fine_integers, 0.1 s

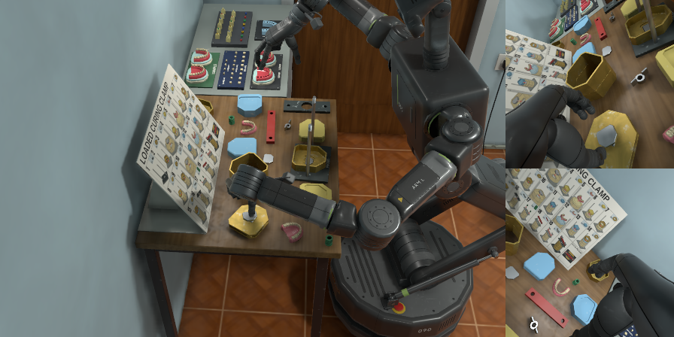R 431 -217 251, 0 0 -100, 100 0 0, 96, tips 15 -10 123, 24 102 126, 6 104 126, -10 40 66, -21 39 60. L 583 170 81, -1 -2 -100, -3 100 -2, 51, tips 15 -15 125, 24 -81 126, 6 -81 125, -10 -41 66, -22 -39 59. Base. Camera 698 1188 1219, -9 -71 -70, -99 15 -3
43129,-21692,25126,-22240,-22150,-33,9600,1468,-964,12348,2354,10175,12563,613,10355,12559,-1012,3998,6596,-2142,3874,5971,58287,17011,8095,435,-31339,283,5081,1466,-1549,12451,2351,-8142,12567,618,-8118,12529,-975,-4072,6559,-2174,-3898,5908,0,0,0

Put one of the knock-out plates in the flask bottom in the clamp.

43154,-21694,25117,-22242,-22151,-29,9600,1455,-1003,12434,2373,10334,12556,611,10373,12557,-1017,3988,6593,-2064,3892,5915,58351,17026,7566,308,-31460,130,4581,1467,-1735,12447,2354,-7707,12552,619,-7690,12524,-976,-4079,6504,-2155,-3900,5912,0,-2,0
